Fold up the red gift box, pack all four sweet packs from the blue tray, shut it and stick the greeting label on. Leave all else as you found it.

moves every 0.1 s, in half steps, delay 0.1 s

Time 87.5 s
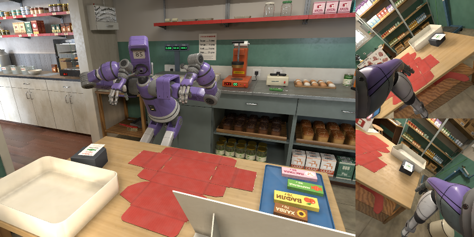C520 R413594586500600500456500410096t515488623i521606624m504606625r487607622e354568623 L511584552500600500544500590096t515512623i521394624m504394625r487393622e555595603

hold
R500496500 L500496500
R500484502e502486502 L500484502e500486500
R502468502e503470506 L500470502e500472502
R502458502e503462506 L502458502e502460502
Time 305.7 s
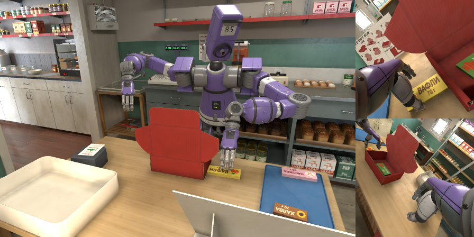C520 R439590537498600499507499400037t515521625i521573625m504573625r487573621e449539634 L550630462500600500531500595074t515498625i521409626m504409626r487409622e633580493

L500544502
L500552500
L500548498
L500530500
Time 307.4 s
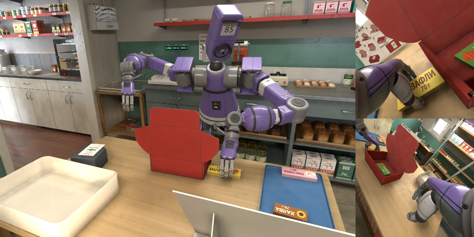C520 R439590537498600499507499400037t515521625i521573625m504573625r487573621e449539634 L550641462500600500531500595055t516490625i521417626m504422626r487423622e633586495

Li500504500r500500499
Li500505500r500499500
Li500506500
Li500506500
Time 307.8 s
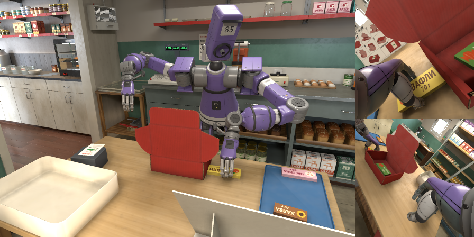C520 R439590537498600499507499400037t515521625i521573625m504573625r487573621e449539634 L550641462500600500531500595054t516491625i521423626m504422626r487422622e633586495

Lt499497499i500502499m500502499r500501500
Lt500489499i500505499m500504499r500502500
Lt501481498i500508498m500505499r500503499
Lt501480498i500510498m500505499r500503499
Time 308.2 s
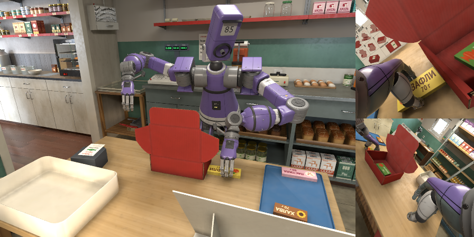C520 R439590537498600499507499400037t515521625i521573625m504573625r487573621e449539634 L550641462500600500531500595050t515489624i521424625m504424625r487424622e633586495

Lt501480498i500512498m500507499
Lt501480498m500508499
Li499512498
Lm500507498
hold
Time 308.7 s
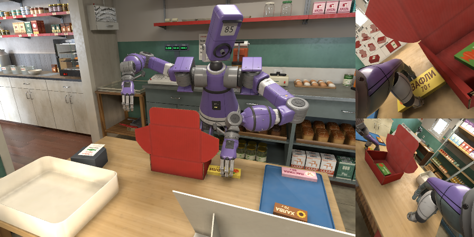C520 R439590537498600499507499400037t515521625i521573625m504573625r487573621e449539634 L550641462500600500531500595049t516489624i521425625m504425625r487424621e633586495

hold
L504484498
L510458497
L512430495e511460493
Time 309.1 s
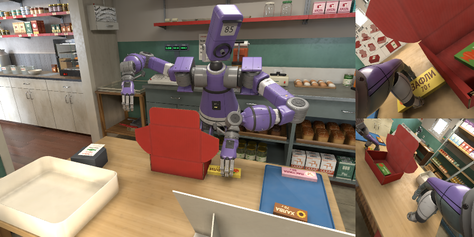C520 R439590537498600499507499400037t515521625i521573625m504573625r487573621e449539634 L550639462500600500531500595049t516489624i521425625m503425625r487425621e634584495

L506410499
L496402502
L486402505
L461424514
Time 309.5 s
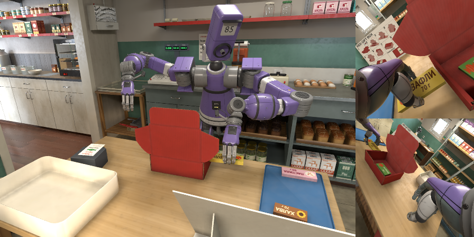C520 R439590537498600499507499400037t515521625i521573625m504573625r487573621e449539634 L551620462500600500531501595049t516489624i521425625m503425625r487425621e634575492

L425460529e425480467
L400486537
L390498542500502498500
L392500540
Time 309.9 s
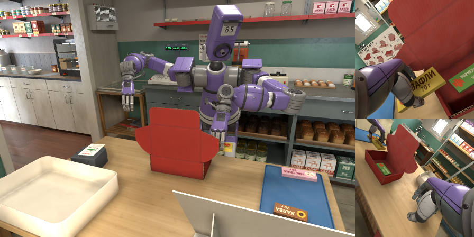C520 R439590537498600499507499400037t515521625i521573625m504573625r487573621e449539634 L534612468500600500531500595049t516489624i521425625m503425625r487425621e614573485

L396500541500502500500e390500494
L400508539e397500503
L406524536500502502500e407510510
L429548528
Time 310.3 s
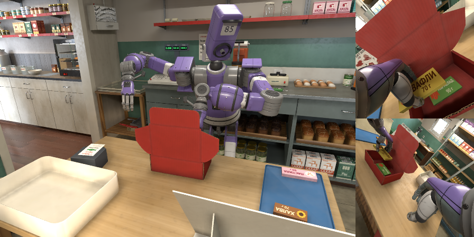C520 R439590537498600499507499400037t515521625i521573625m504573625r487573621e449539634 L511613477501600500533500595038t516482624i520429625m504428624r487426621e591574486

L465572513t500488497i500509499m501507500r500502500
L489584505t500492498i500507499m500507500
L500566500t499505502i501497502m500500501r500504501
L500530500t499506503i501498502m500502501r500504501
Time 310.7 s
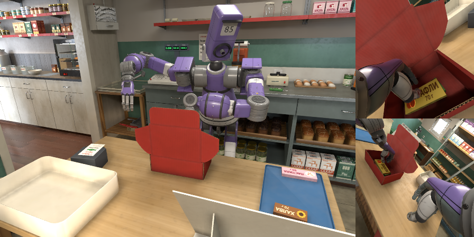C520 R439590537498600499507499400037t515521625i521573625m504573625r487573621e449539634 L504628480500600500533499594011t516465621i520441623m504436624r487428621e587582488

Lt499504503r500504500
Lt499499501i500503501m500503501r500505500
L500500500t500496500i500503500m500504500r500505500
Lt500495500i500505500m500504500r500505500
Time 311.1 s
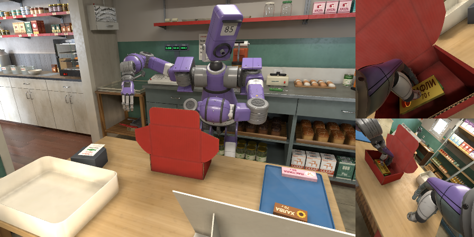C520 R439590537498600499507499400037t515521625i521573625m504573625r487573621e449539634 L504630480500600500533500594016t515470624i521439626m504438625r487434622e587583488

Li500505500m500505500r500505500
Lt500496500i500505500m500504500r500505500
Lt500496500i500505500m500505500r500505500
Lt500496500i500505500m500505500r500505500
